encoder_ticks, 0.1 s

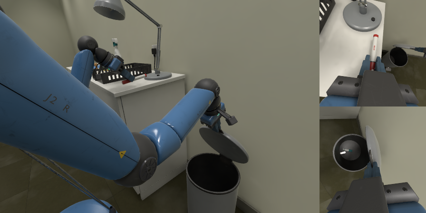R joints -13 25 79 1 -76 -79, 677 -79 588, 47 12 -88, 88 0 47, 5. L joints 15 7 144 12 -107 -8, 494 286 794, 70 -1 -72, -1 -100 0, 19. Torso joints 388. Camera 189 -398 933, 52 77 -38, 80 -59 -10
1905,2335,2950,2058,1185,1149,5,2224,2126,3683,2181,828,1952,19,388

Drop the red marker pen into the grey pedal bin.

1903,2334,2950,2048,1186,1159,0,2184,2132,3680,2175,836,1968,0,388
